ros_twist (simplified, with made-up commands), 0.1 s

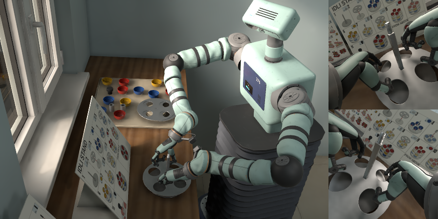R 504 103 48, 3 32 -95, 100 -2 3, 26, tips 13 12 90, 13 66 91, 5 36 62. L 506 191 49, 1 -37 -93, -100 2 -2, 27, tips 14 -12 90, 13 -66 91, 5 -37 61. Base. Camera 841 1094 1070, -25 -77 -58, -96 28 5

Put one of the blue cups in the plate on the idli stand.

right_twist: {linear: {x: 0.000, y: 0.001, z: 0.013}, angular: {x: 0.00, y: 0.00, z: 0.00}}
right_gripper: {position: 0.026}
right_thumb: {thumb_x: 0.000, thumb_y: 0.000, thumb_z: 0.000}
right_index: {index_x: 0.000, index_y: 0.000, index_z: 0.000}
right_middle: {middle_x: 0.000, middle_y: 0.000, middle_z: 0.000}
left_twist: {linear: {x: 0.003, y: -0.002, z: 0.009}, angular: {x: 0.00, y: 0.00, z: 0.00}}
left_gripper: {position: 0.027}
left_thumb: {thumb_x: 0.000, thumb_y: 0.000, thumb_z: 0.000}
left_index: {index_x: 0.000, index_y: 0.000, index_z: 0.000}
left_middle: {middle_x: 0.000, middle_y: 0.000, middle_z: 0.000}
cmd_vel: {linear: {x: 0.000, y: 0.000}, angular: {z: 0.00}}
